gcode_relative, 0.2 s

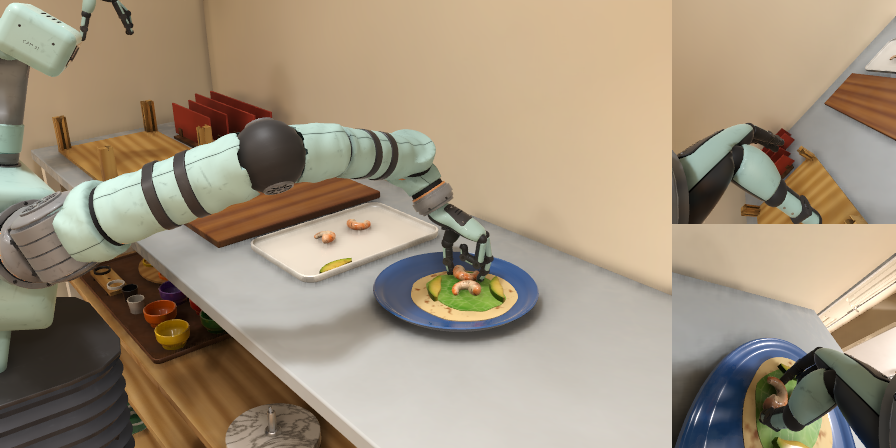R 670 -436 24, -1 0 -100, 38 -93 0, 24, tips 13 14 105, 12 63 105, 6 37 56. L 425 367 346, 0 0 -100, -100 0 0, 81, tips 13 10 103, 18 -89 104, 3 -90 105. Base. Camera -76 -1178 552, 52 76 -39, 82 -58 -5

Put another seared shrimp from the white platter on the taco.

T1 G91 G1 X0.0 Y0.0 Z0.0 A0.0 B0.0 C0.0 S20.9
T1 M100 (thumb) -0.2 -5.1 0.5
T1 M100 (index) -0.6 3.9 0.7
